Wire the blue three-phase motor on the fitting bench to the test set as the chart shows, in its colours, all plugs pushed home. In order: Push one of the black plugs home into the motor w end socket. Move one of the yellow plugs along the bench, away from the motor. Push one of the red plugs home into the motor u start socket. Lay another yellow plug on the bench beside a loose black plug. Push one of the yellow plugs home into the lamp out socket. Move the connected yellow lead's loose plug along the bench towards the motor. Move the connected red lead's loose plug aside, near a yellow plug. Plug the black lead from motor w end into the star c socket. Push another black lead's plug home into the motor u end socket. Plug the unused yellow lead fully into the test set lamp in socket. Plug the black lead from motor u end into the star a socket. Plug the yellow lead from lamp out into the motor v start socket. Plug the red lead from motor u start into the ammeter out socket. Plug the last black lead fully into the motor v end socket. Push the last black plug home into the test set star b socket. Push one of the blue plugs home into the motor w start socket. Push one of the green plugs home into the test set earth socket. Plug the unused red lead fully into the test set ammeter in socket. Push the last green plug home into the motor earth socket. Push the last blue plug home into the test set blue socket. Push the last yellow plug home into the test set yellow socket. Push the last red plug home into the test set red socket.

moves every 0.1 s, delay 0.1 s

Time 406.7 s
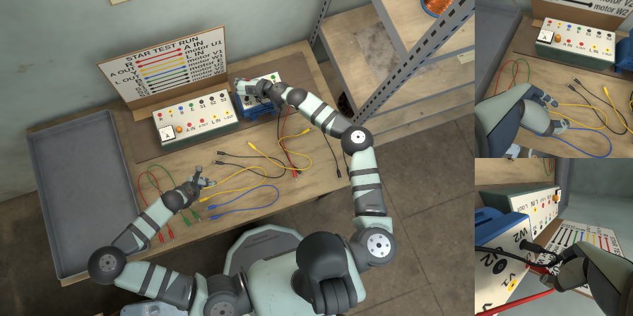C577 R504814393483569571402499478008t513524605i513554606m506537562r492534556e587760321 L475815302574565518566435463017t512481605i513440605m506463563r491466556e421736235

Rt500505500i501494500
Rt500505500i501494500
R501499499t500500499
Rt501504499i501495498r500500499
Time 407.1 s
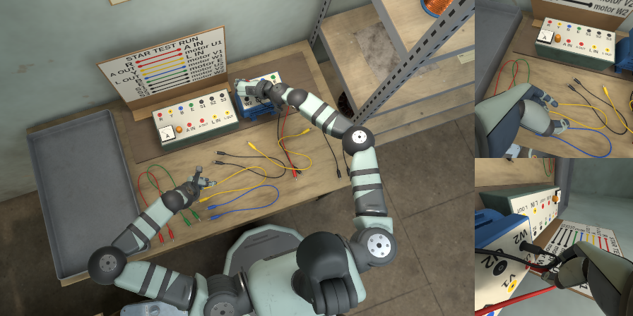C577 R504814392483568571402499478001t513529605i514548606m506537562r492534556e587760321 L475814302574565518566435463017t512481605i513440605m506463563r491466556e421736235

Rt501507497i501493496m500500498r500500498
Rm500500497
Rt501509498i501493498r500500498
Rt500507499i501494499m500500497r500500498
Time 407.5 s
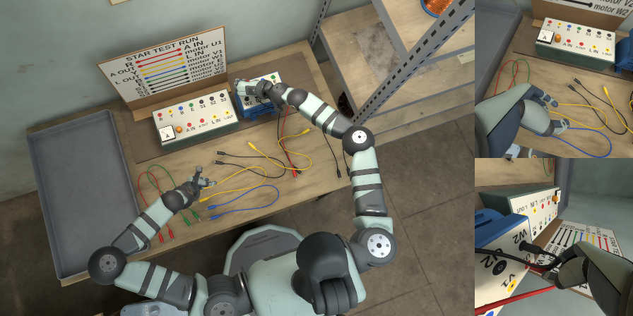C577 R504814392483568571402499478000t513530604i514545605m506537560r492534554e587760321 L475815302574565518566435463017t512481605i513440605m506463563r491466556e421736235

Rr500500498
Rt501507498i501493498m500500497r500500498
Rr500500498
Rt501508497i501492497m500500498r500500498
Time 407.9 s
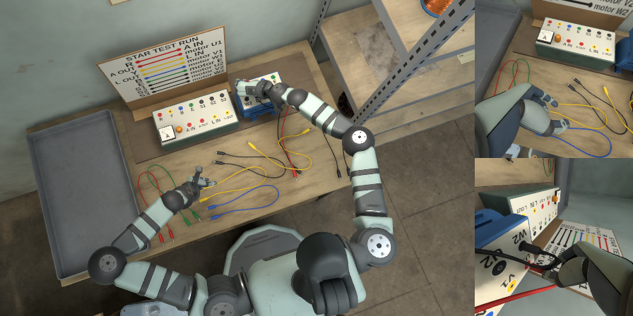C577 R504814392483568571402499478000t513531605i514545606m506537557r492534551e587760321 L475814302574565518566435463017t512481605i513440605m506463563r491466556e421736235

Rr500501498
R501499499
R501498498
Rm500500501
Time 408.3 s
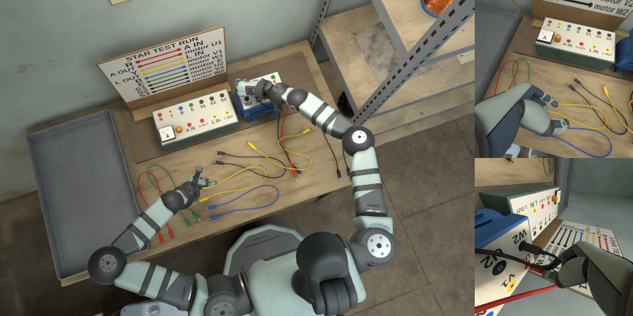C577 R504814392483569571402499478000t513531604i514544605m506537555r492535549e587760321 L475815302574565518566435463017t512481605i513440605m506463563r491466556e421736236

Rt500507498i501493498
Rm500501500
hold
R501499499m500500499
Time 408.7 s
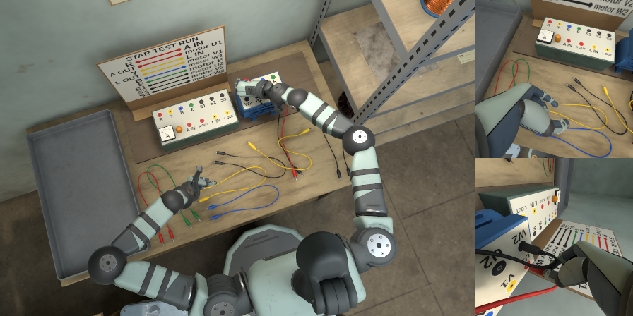C577 R504813392483569571402499478000t513534604i514542605m506537556r492535549e587760321 L475815302574565518566435463017t512481605i513440605m506463563r491466556e421736235

Rt500503499i500498499m500500501
Rt500497500i499505500m500499503r500499503
Rt500491501i499511500m500500505r500499505
Rt500490501i499512500m500500505
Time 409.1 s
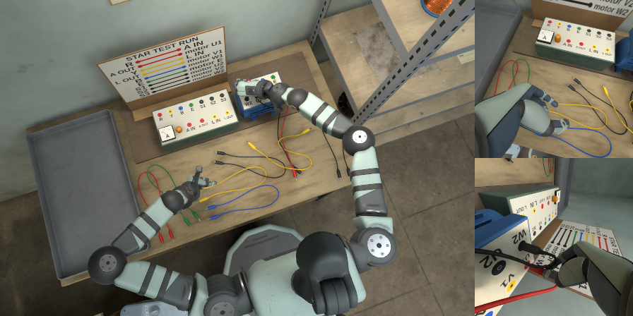C577 R504813392483569571402499478000t512532604i514545605m506537557r492534551e587760321 L475814302574565518566435463017t512481605i513440605m506463563r491466556e421736235

Rm500500504r500500504
hold
hold
hold
hold
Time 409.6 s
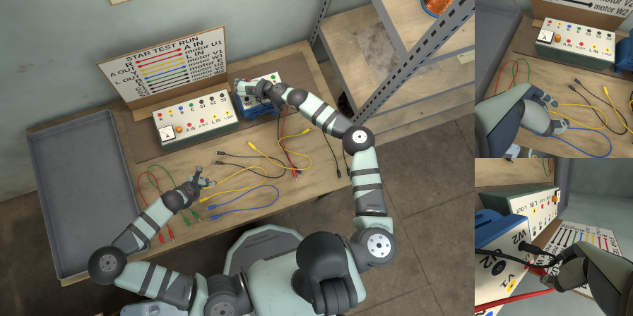C577 R504813392483569571402499478010t513523605i513555605m506537562r492534556e587760321 L475815302574565518566435463017t512481605i513440605m506463563r491466556e421736235

R501500499
R501501500
R501501500
R500501500
hold
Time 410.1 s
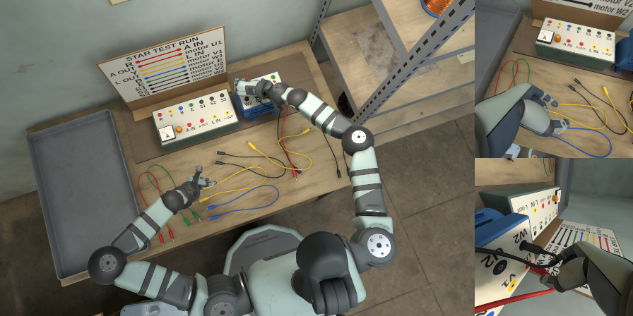C577 R504814393483569571402499478010t513523605i513555605m506537562r492534556e587760321 L475815302574565518566435463017t512481605i513440605m506463563r491466556e421736235

hold
hold
hold
hold
R503499499500493500500
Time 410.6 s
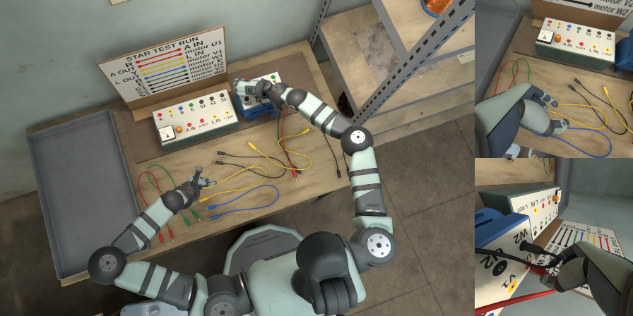C577 R504814393483569571402499478010t513523605i513555605m506537562r492534556e586760321 L475815302574565518566435463017t512481605i513440605m506463563r491466556e421736235

R503499500500486500500
R503499500500484500500
R503500499500485500500
R503499499500491500500
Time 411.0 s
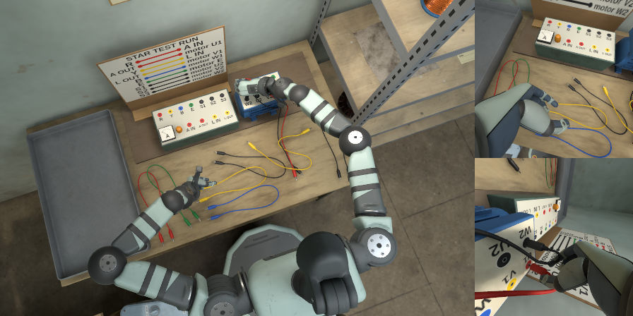C577 R504814393472569567407499463010t513523605i513555605m506537562r492534556e584760321 L475814302574565518566435463017t512481605i513440605m506463563r491466556e421736235

R502499499500497500500
hold
hold
hold
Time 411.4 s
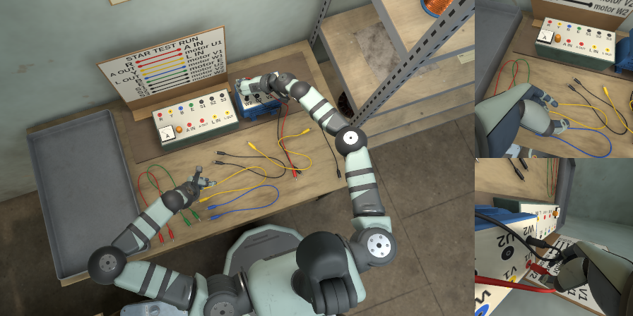C577 R504814393466569564411499455010t513523605i513555605m506537562r492534556e582760320 L475815302574565518566435463017t512481605i513440605m506463563r491466556e421736235

R502498500
R502497501t500503500i500499500
R502497501t500506500i500496500
Rt500506500
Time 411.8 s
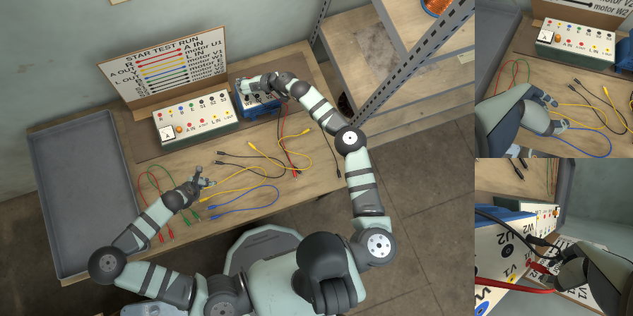C577 R504814394466569564411499455008t513525605i513555605m506537562r492534556e581760320 L475815302574565518566435463017t512481605i513440605m506463563r491466556e421736235

Rt500506500i500496500
Rt500505500i500495500
Rt500505500
Rt500504500i501495500
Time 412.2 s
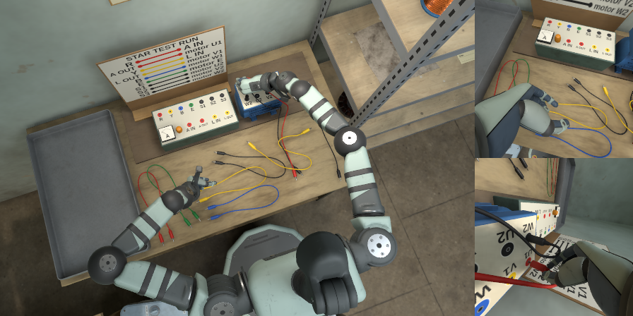C577 R505814394466569564411499455000t513531605i513550605m506537562r492534556e581760320 L475815302574565518566435463017t512481605i513440605m506463563r491466556e421736235

Rt500503499i500498499
Rt501508498i501493498m500500499r500500499
Rt501513496i502488496m500500497r500500497
Rt501515494i502486495
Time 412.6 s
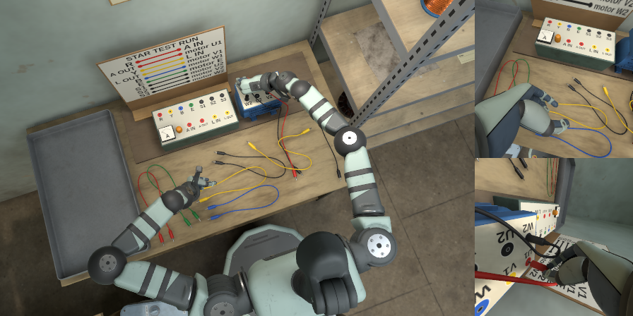C577 R505814394466569564411499455000t512533605i513548606m506537562r492534555e581760320 L475815302574565518566435463017t512481605i513440605m506463563r491466556e421736235

Rt501512496i502488496m500500497
Rt501508497i501492497m500500497r500500498
Ri501492498r500500498
Rm500500497r500500498
